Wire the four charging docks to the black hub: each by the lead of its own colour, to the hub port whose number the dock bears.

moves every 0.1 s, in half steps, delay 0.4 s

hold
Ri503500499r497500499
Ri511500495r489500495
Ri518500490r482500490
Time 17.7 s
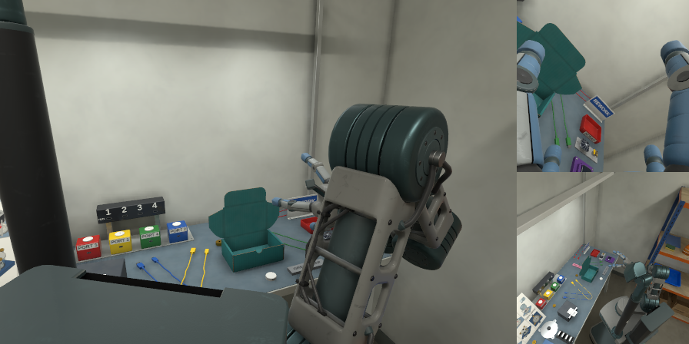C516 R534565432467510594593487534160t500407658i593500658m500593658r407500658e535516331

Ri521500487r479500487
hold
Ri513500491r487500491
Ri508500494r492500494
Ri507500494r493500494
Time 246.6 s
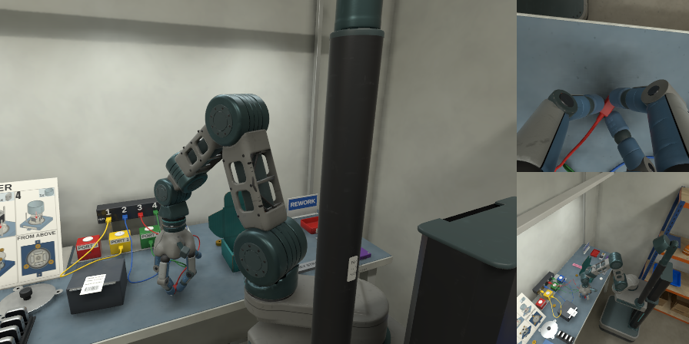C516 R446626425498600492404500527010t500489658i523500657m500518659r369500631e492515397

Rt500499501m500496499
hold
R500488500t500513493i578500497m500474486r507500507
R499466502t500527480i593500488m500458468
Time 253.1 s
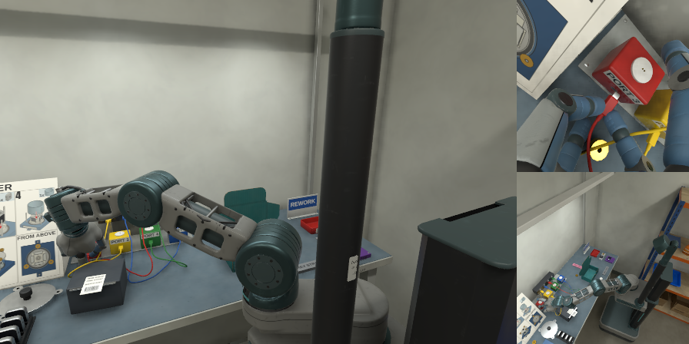C516 R369625456476581554591499541005t500490656i593500657m500515659r466500663e446554394

R500500500r501500497
Rr503500497
Rr503500498
R499502502500502500500
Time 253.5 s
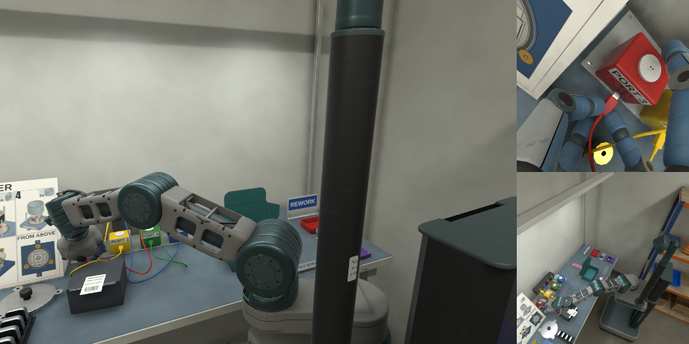C516 R369627456476581554591499541005t500490656i593500657m500515659r473500660e446555394

R499504504
R497504507
R496500509
R496500509
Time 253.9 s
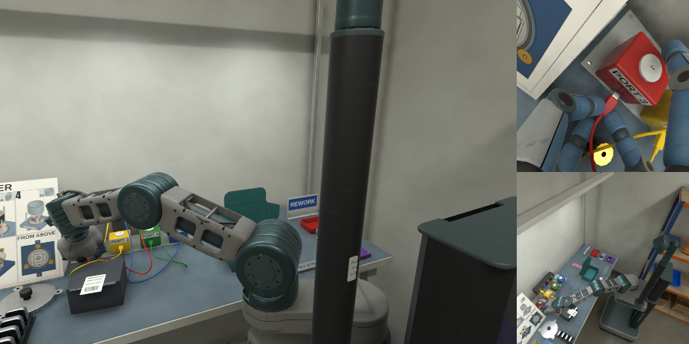C516 R369627456476581554591499541005t500490656i593500657m500515659r475500657e446556394

R497500507
R498496506
R498492506
R496490505
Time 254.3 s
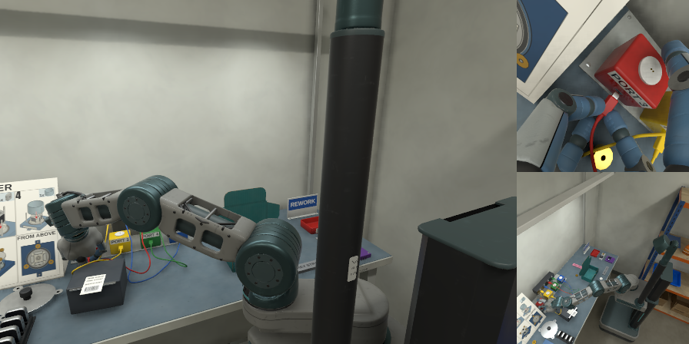C516 R369628457477581554591499540005t500490656i593500657m500515659r475500657e445557395

R496488505
hold
R496494505502500501500
hold
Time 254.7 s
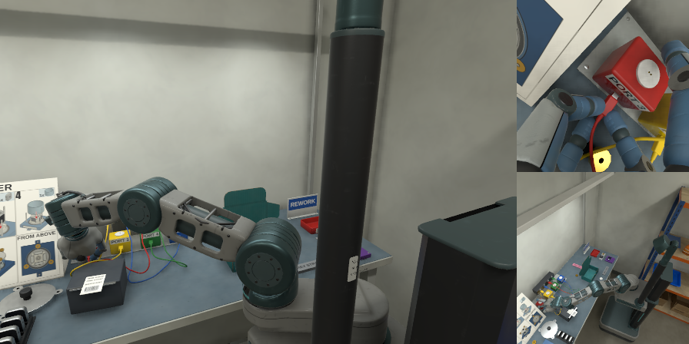C516 R368627457477581554591499540005t500490656i593500657m500515659r475500657e445558395

R496496505
hold
hold
hold
